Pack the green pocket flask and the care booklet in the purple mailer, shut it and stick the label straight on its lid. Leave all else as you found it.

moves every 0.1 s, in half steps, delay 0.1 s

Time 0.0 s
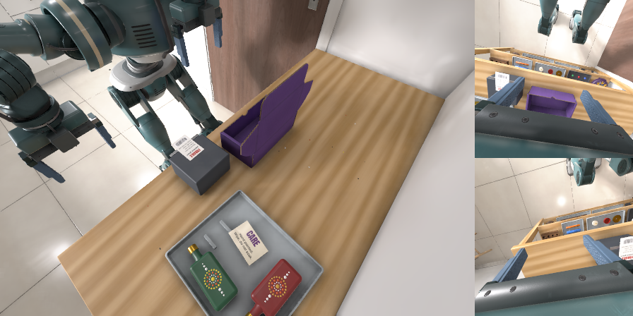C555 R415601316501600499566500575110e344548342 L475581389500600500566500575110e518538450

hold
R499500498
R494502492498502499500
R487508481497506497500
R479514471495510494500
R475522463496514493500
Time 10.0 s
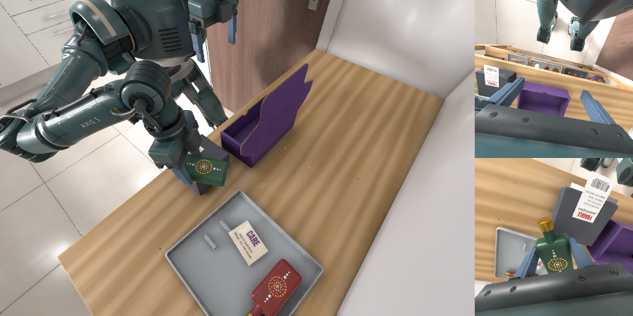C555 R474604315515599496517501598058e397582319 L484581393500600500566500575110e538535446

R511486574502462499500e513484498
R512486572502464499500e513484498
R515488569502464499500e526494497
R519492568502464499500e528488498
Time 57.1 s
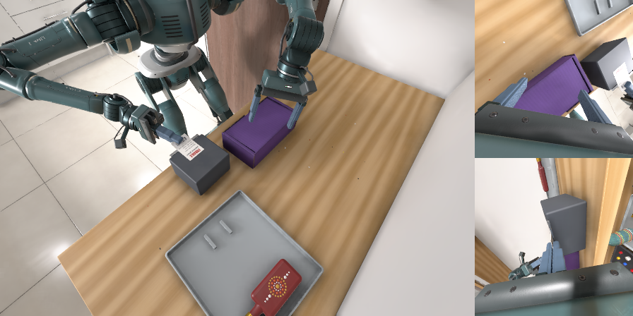C555 R460616341588515455488599510000e342583376 L520609352476594475403475501100e536558441

R491490508 L504494501504482495460
R488482511e484500520 L504492501506474493460
R494474513e489496516 L506492502507468492460
R505472510e498488499 L506492502507466492460
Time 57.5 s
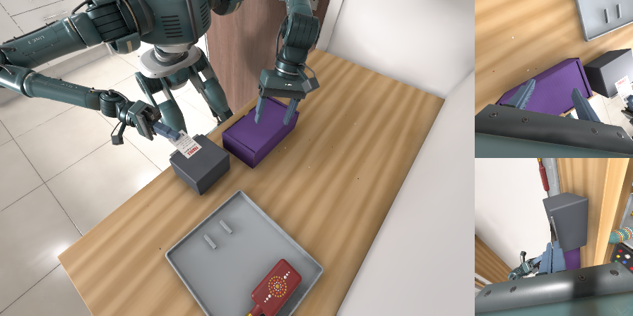C555 R458612344588516455488599511000e339583380 L521607352485596475404480481063e535555441

R532476505e528480462 L505492504507464492460
R562486504 L505492504509464492460
R584490504 L507492504509464492468
R594496513e605482408 L507492504507464492500e487492496
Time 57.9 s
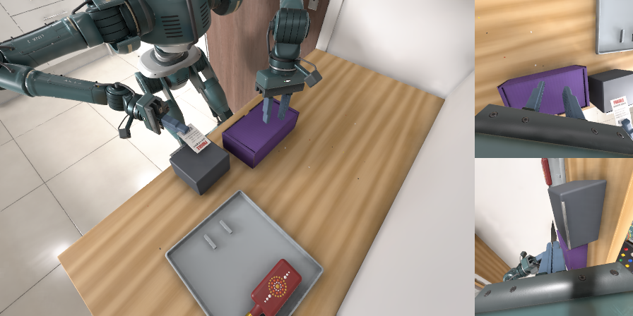C555 R470608345588516455488599511000e350578367 L522606353497598479412488455027e531550440

R595498530e614490419 L507490504507464492500e472482490
R591500546e620492431 L505492504509466492500
R588496555e625494443 L505492504507468492500
R586498561e634494456 L505500506506472493500
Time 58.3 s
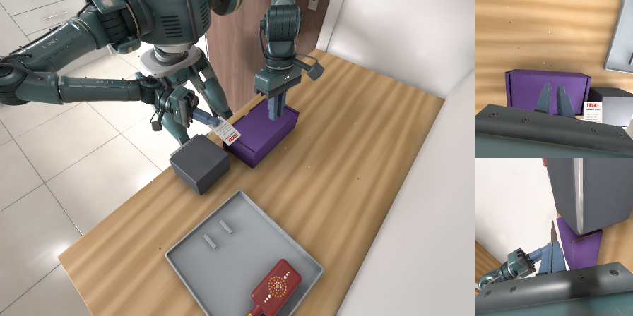C555 R488608352588515455488599511000e369576354 L523604353507598484424495435013e526548438

R585500559e634496471 L503504505506482495500
R583502552 L502506501503490497500
R569508535 L502506501
R553510518500502500500 L500502500
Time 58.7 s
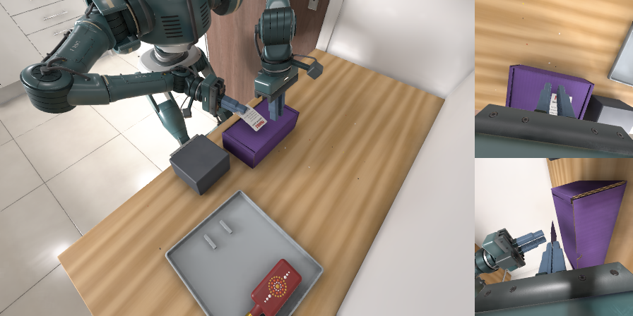C555 R508609364588516455488599511000e402576347 L524605354512599488433499426013e523548436

R534510504
R518508497
R506504495
hold
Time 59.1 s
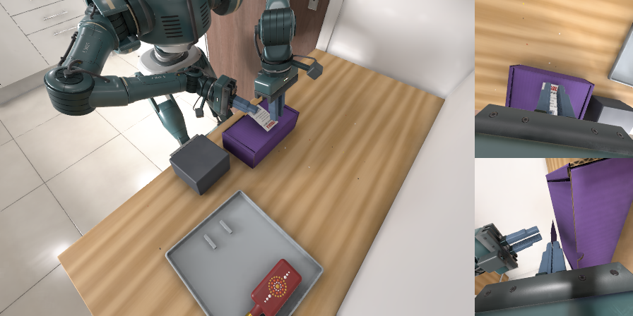C555 R513610364587516454488599511000e408578347 L524605354512599488433499426013e523548436

hold
R500500500
hold
R500502500 L500506500
R502506501500498500500 L500516500
R502510501 L499528502
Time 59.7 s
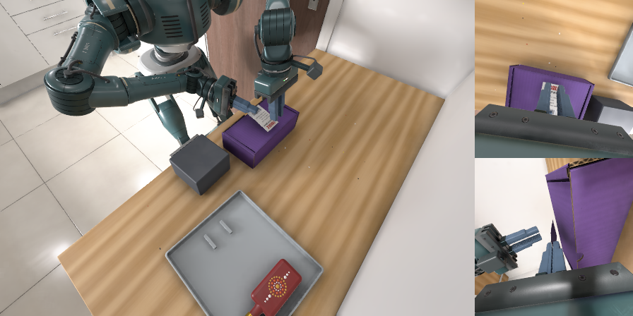C555 R513611364588516454488599511000e408578347 L524606354512599488432499426013e523549436

R500512500 L499536502
R501510498 L500538500498500499500
R502504499 L498536499
R502502499 L500528500
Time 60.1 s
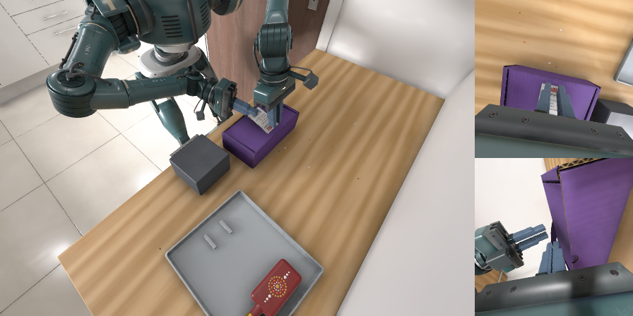C555 R514613364588516455488599511000e408580347 L524614354512598487433499426013e525551435

L500520500
L500514500
L500508500
hold
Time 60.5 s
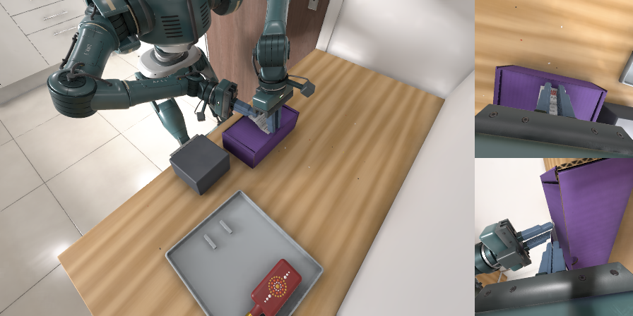C555 R514613364588516455488599511000e408580347 L524617354512598487433499426013e525552435

L500506500
hold
hold
R499496502498500499516
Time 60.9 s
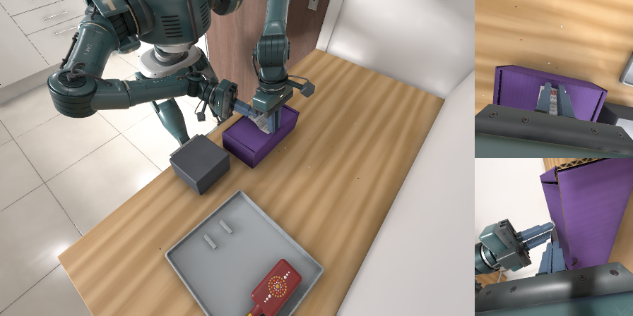C555 R514613364588516455488599511000e408580347 L524617354512598487433499426013e525552435

R499494502
R499494502
R500494500e502492501
R491494508e498492499
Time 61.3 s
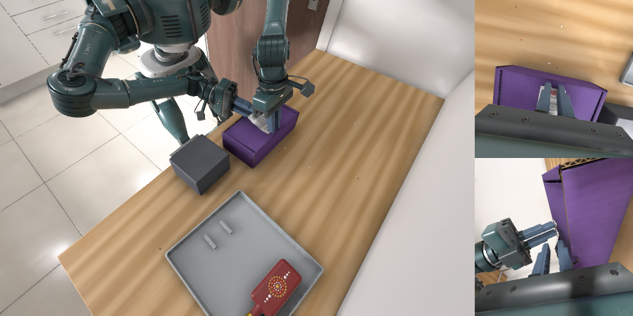C555 R514612364588515455488599510016e408579347 L524617354512598487433499426013e525552435

R480496517e492494498
R470498524
R466500532
R466504532
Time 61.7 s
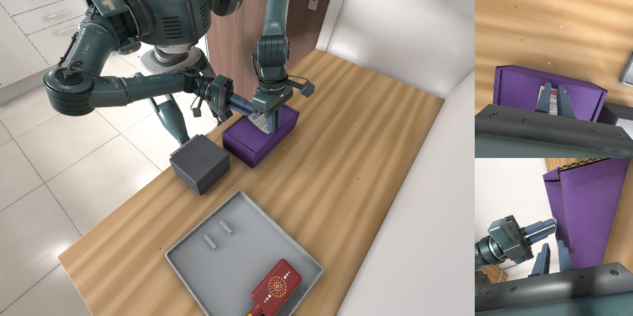C555 R510611368588515455488599510016e407578347 L524617354512598487433499426013e525553435

R472514525
R483526516
R494536507
R502536499e506518502
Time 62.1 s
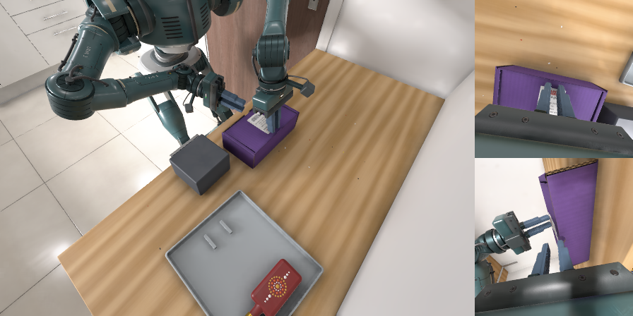C555 R504615374588515455488599510016e406584347 L524617354512598487433499426013e525553435

R506528495e506512502
R506516495e506506502
R506506493e502502501
R506500495e501494498
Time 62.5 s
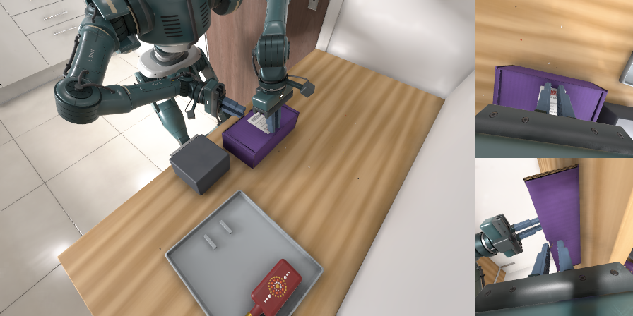C555 R504620373588515455488599510016e407585348 L524617354512598487433499426013e525552435

hold
hold
hold
L498506501
L494506505
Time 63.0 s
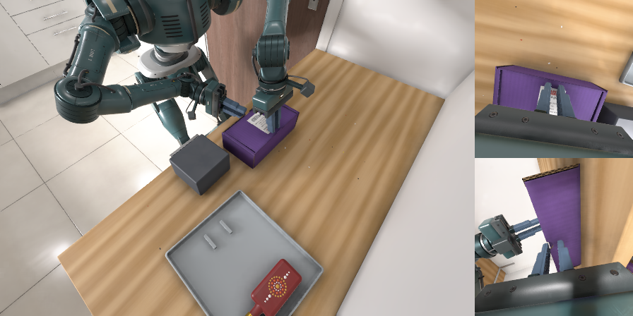C555 R505620372588515455488599510016e407585348 L524617354512598487433499426013e525552435

L489506509
L483506514
L480508517
L480508519
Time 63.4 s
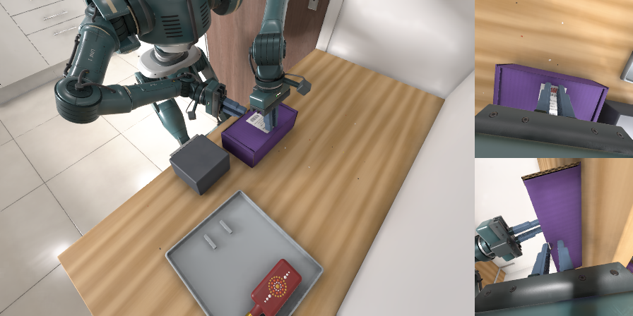C555 R505620372588515455488599510016e407585348 L522617356513598487433499426013e526550436

L478508518
L478508518
L478506518
L478506518
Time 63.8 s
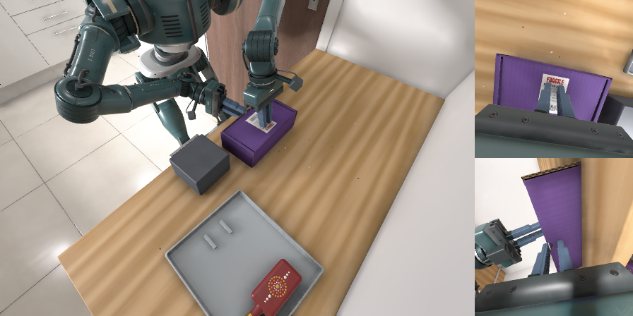C555 R505620372588515455488599510016e407585348 L518618360513598487433499426013e527547438

L478508517
L480506517
L480506517
L480506519
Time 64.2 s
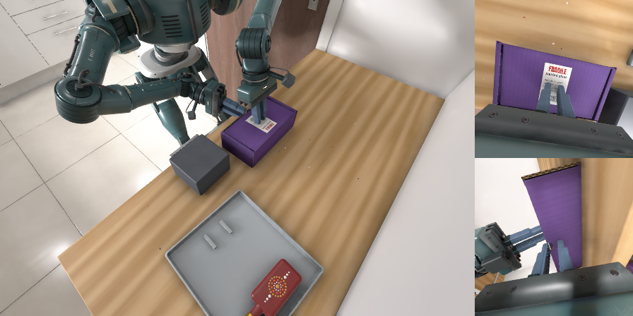C555 R505620372588515455488599510016e407585348 L513618364513598487433499426013e528544440

L480506517
L484506512
L489506507
L494506505
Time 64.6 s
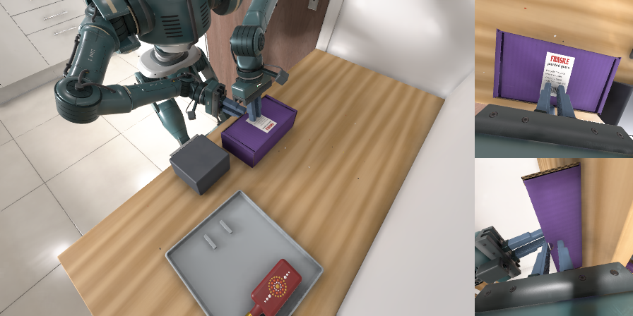C555 R505620372588515455488599510016e407585348 L511618366513598487433499426013e528543441

hold
hold
hold
R497498503501498498524 L498500501499500502527
R492496506 L499494502
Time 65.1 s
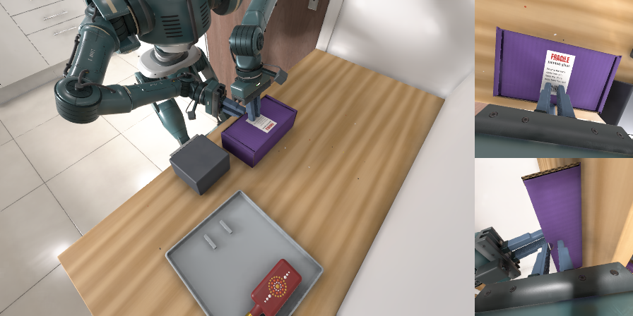C555 R505620372588515455488599510016e407585348 L510618367513598487433499426013e528542442

R483494508502496501500 L503478503500500500500
R472490509500490500500 L508464507
R463484506500482500500 L518454518
R458478502500474500500 L528452531
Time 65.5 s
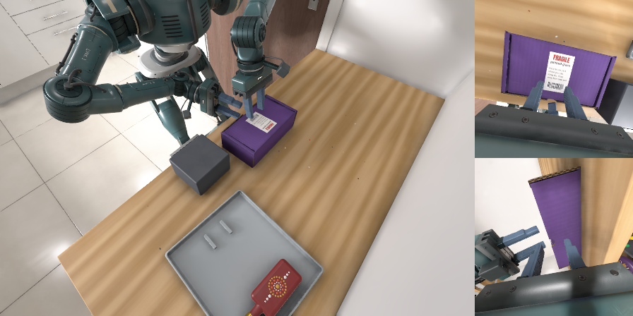C555 R499618374591515462488599509040e398583347 L512611369512598487433499426040e529539445

R454474501500470500500 L541450544
R451474498500468500500 L549452552
R451474498500466500500 L549456554
R451474498500466500500 L544462549
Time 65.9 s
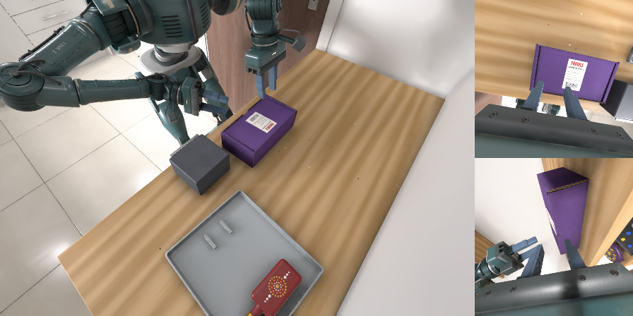C555 R489612374598515485486599506040e371577353 L522601379512598487432499426040e537533457

R456478500502470501500 L533472537502500501500
R463482499500474500500 L520482523
R473490498500482500500 L510492509
R484496497500490500500 L503496503
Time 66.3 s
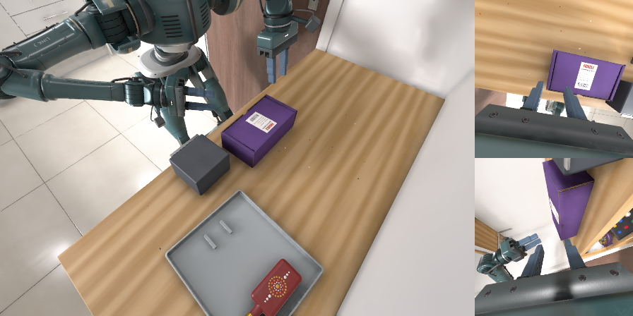C555 R481608373599515502485599503040e356578362 L527596385512598487432499426040e540531463

R494498500
R498500501500498500500
hold
hold
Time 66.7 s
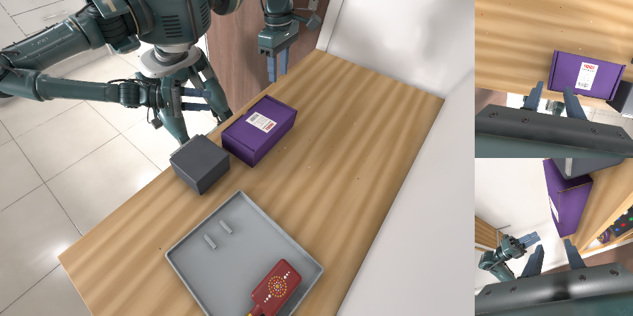C555 R479608373599515505485599503040e353579365 L527596385512598488432499426040e540531464

hold
hold
R502500501
R501500502
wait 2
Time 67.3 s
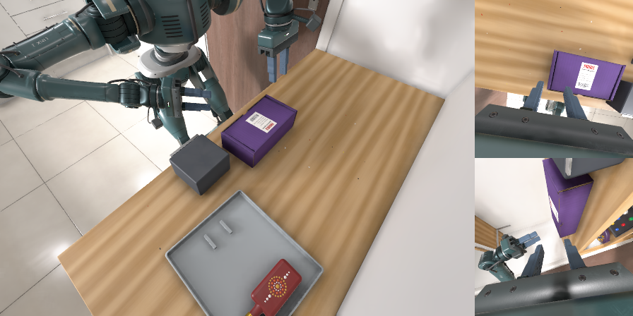C555 R479608373599515505485599503040e353579364 L527596385512598488432499426040e540531464

hold
hold
hold
hold
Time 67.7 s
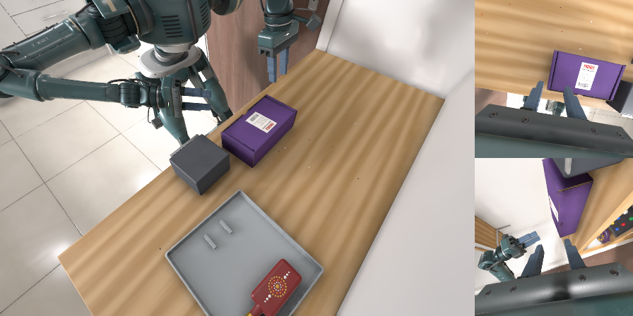C555 R479608373599515505485599503040e353579364 L527596385512598488432499426040e540531464

hold
hold
hold
hold
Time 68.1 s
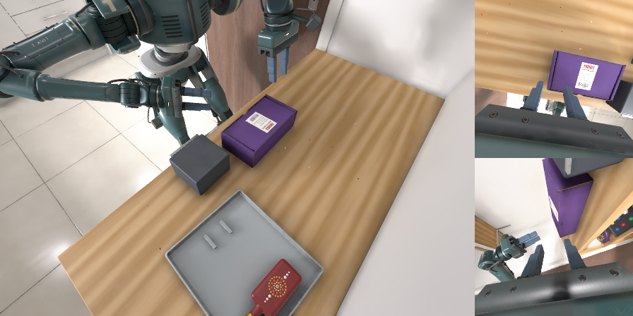C555 R479608373599515505485599503040e353579364 L527596385512598488432499426040e540531464

done
